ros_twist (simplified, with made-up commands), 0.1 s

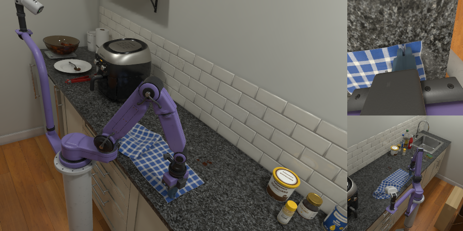R 267 -323 15, 0 0 -100, -100 -1 0, 3. Camera -245 -765 809, 60 60 -53, 77 -62 16

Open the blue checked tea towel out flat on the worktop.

twist: {linear: {x: 0.038, y: -0.001, z: 0.100}, angular: {x: -0.02, y: 0.12, z: 0.00}}
gripper: {position: 0.005}
